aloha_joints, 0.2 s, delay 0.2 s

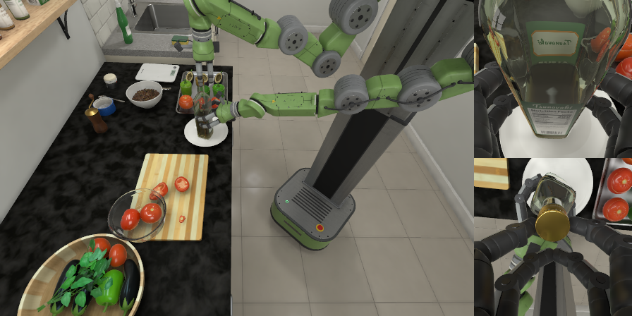R joints 36 16 94 7 70 -159 162, 471 -482 291, 0 0 -100, -62 -79 0, 25, tips 18 -20 146, 18 21 146, -18 5 145, -18 -5 145. L joints -58 49 11 17 22 -16 74, 487 -495 121, 40 -79 -46, -89 -45 0, 54, tips 18 35 146, 18 -35 146, -18 -35 146, -18 36 146. Torso joints 774. Camera 940 115 791, -46 -41 -79, -70 71 4
[-1.017, 0.849, 0.190, 0.293, 0.381, -0.284, 1.299, 0.43, 0.018, 0.035, 0.146, 0.018, -0.035, 0.146, -0.018, -0.035, 0.146, -0.018, 0.036, 0.146, 0.627, 0.272, 1.647, 0.120, 1.216, -2.774, 2.821, 0.20, 0.018, -0.020, 0.146, 0.018, 0.021, 0.146, -0.018, 0.005, 0.145, -0.018, -0.005, 0.145, 0.774]

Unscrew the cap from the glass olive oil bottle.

[-1.017, 0.845, 0.191, 0.292, 0.381, -0.284, 1.299, 0.31, 0.018, 0.008, 0.139, 0.018, 0.004, 0.132, -0.018, 0.004, 0.131, -0.018, -0.004, 0.132, 0.631, 0.280, 1.630, 0.136, 1.239, -2.803, 2.709, 0.08, 0.018, 0.006, 0.134, 0.018, -0.015, 0.128, -0.018, -0.028, 0.122, -0.018, 0.028, 0.122, 0.774]
